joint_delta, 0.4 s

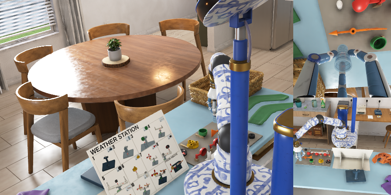R joints 47 54 -1 65 1 60 -102, 455 -442 90, 0 0 -100, 60 80 0, 32, tips 0 -22 146, 22 13 146, -21 13 146. Torso joints 582. Base. Camera -583 975 1048, 67 -60 -43, -70 -71 -10

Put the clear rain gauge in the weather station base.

R433416531611472477480485t500509496i488494495m511492494 B500500500
